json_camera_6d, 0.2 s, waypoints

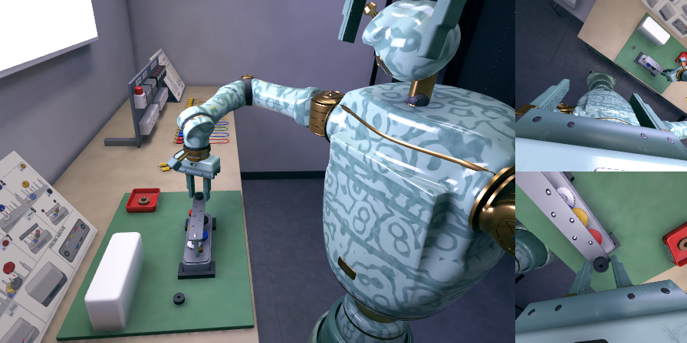R -164 65 906, -5 87 48, -95 -19 25, 35. L 140 -148 356, -19 89 41, -44 -45 78, 110. Base. Camera 631, 4 -88 -48
{"right": {"position": [-0.164, 0.065, 0.906], "rotation": [-0.315, 0.445, -0.838, -0.948, -0.193, 0.254], "gripper": 0.035}, "left": {"position": [0.140, -0.148, 0.356], "rotation": [-0.876, 0.029, -0.481, -0.442, -0.448, 0.777], "gripper": 0.110}, "base": [0.000, 0.000, 0.000]}

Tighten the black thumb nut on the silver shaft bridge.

{"right": {"position": [-0.164, 0.064, 0.905], "rotation": [-0.323, 0.444, -0.836, -0.945, -0.196, 0.261], "gripper": 0.035}, "left": {"position": [0.140, -0.148, 0.356], "rotation": [-0.876, 0.029, -0.482, -0.442, -0.448, 0.777], "gripper": 0.110}, "base": [0.000, 0.000, 0.000]}
